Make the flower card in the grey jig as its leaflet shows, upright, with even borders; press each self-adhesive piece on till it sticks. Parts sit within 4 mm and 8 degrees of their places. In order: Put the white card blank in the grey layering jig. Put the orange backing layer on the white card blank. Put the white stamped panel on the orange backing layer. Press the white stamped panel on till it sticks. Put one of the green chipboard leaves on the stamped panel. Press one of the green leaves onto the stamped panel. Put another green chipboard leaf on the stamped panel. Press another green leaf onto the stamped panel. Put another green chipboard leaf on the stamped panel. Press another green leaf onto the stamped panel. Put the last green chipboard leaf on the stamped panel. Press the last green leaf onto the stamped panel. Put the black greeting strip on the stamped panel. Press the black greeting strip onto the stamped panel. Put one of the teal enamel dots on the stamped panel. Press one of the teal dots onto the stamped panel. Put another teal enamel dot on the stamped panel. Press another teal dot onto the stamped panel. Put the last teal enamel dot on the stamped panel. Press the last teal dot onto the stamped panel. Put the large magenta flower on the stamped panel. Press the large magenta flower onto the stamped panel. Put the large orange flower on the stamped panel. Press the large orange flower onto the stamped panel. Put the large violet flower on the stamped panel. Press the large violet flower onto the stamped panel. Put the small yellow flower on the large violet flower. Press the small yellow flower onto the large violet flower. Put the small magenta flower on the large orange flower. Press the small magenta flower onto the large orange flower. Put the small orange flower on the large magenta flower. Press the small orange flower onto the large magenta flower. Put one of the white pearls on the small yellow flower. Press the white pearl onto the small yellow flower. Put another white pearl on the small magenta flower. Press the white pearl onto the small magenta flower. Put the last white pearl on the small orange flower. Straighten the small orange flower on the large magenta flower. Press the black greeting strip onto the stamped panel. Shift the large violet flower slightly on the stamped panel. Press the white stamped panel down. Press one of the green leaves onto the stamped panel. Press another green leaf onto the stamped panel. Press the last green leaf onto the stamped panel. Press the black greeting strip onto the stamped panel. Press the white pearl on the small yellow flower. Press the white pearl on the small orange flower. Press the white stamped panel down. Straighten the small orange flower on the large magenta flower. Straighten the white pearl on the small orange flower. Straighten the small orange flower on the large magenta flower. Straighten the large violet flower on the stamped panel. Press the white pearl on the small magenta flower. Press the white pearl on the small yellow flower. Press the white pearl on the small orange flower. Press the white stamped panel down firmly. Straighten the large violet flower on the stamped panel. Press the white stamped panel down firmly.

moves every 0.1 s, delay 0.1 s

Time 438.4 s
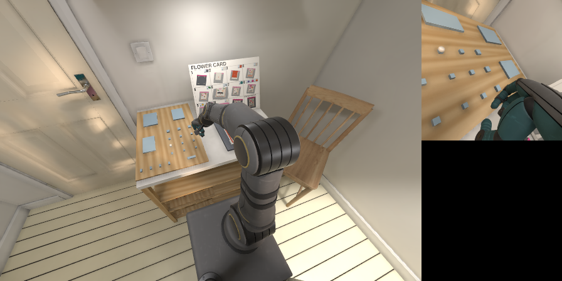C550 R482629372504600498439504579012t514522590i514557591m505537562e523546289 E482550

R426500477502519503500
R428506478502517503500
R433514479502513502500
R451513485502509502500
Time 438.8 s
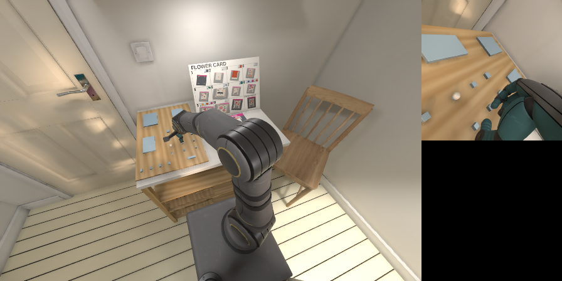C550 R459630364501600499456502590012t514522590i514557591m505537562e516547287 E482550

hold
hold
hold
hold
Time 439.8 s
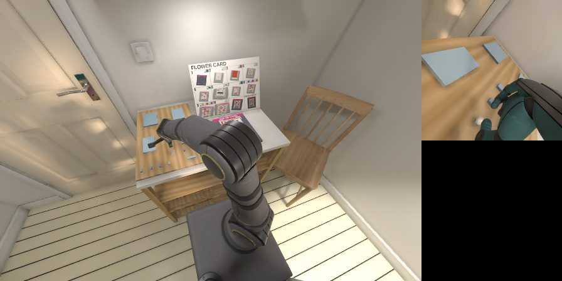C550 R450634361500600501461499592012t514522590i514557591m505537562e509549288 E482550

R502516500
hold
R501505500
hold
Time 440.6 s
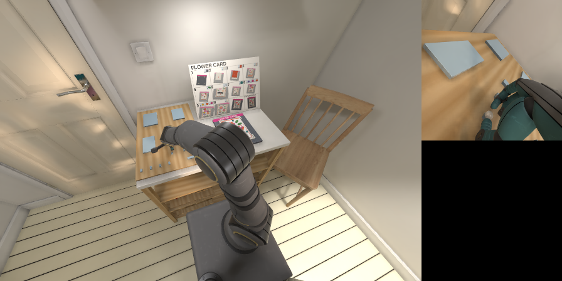C550 R450640361498600504461496592011t514523590i514556591m505537562e506550287 E482550

Rt500502500i500495500
Rt500502500i500495500
Rt500497500i501495500
Ri501495500
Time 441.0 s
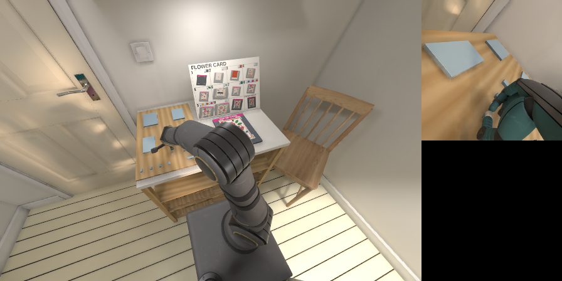C550 R450640361498600504461496592004t514527590i515549592m505537562e506550288 E482550

Rt500499500i500499500
Rt500503499i500498498m500500499
Rt500505499i500497498m500500497
hold
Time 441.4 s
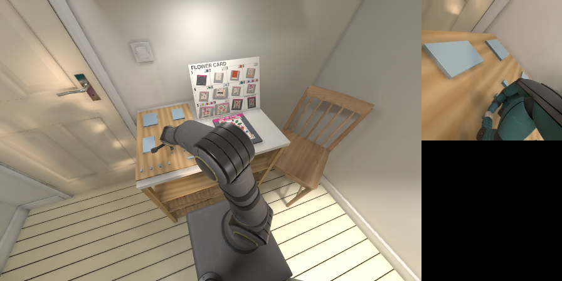C550 R450640361498600504461496592003t514526590i516547591m505537562e506550287 E482550

Rt501504499m500500497
Ri501496499m500500497
Rt501504499i501496498
Rm500500497
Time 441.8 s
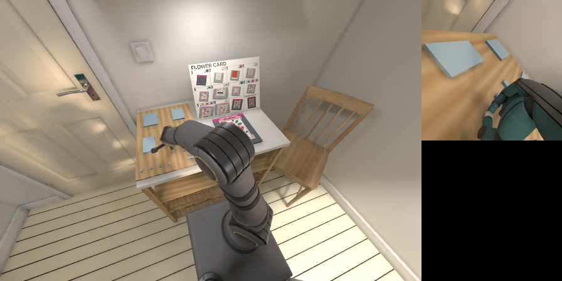C550 R450639361498600504461496592002t515527590i516546592m505537558e506550288 E482550

hold
hold
R501498501m500500498
R501496501
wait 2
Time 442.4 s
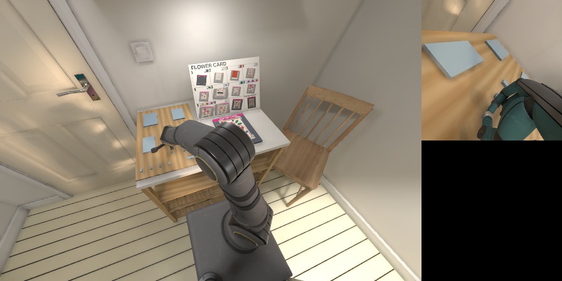C550 R450639362498600504461496592002t515527590i516546592m506537554e506550287 E482550

hold
hold
R500496500
R500492500
R501489501
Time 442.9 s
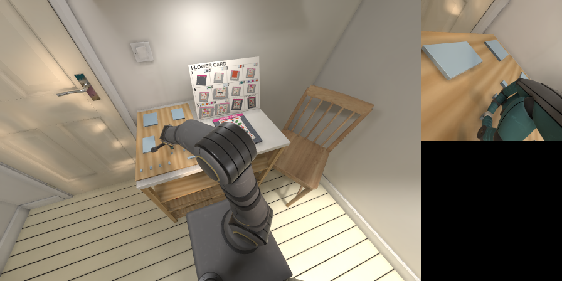C550 R450638362498600504461496592002t515527590i516546592m506537554e507550287 E482550

R501488501
R503489502
R506491503
R514493507500498500500
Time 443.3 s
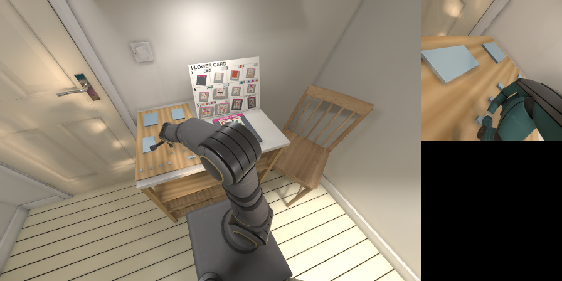C550 R450635362498600504461496592002t515527590i516546592m506537554e509549287 E482550

R523496511500495500500
R536499517500491500500
R545500521500487500500
R551499524500485500500
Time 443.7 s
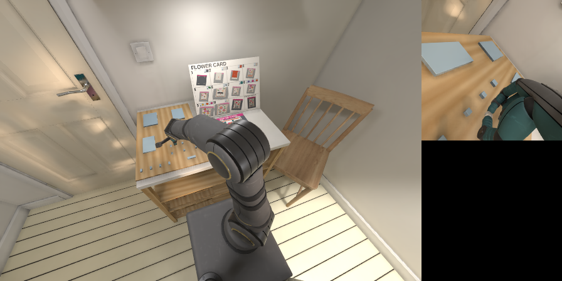C550 R456634364498600503457496590002t515527590i516546592m506537554e513548288 E482550

R553499525500484500500
R554498526501483500500
R555498527501483500500
R555498527501483501500
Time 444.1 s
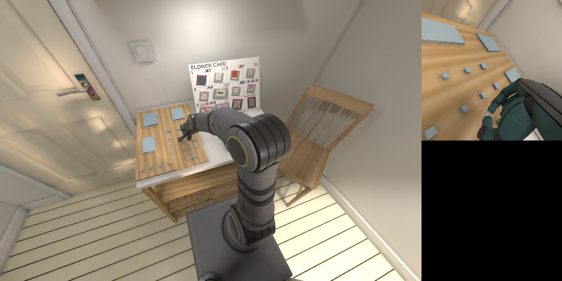C550 R472634371498600503443497582002t515527590i516546591m506537554e522547292 E482550

R555498527501483501500
R555499527500482501500
R556499527500482501500
R556500526500482500500
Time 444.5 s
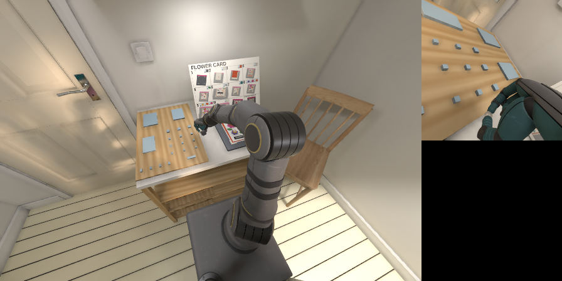C550 R489633380497600503429496570002t515527590i516546591m506537554e531549297 E482550

R556500526500483500500
R556500525500483500500
R556500525500483500500e522521527
R556500525500483500500
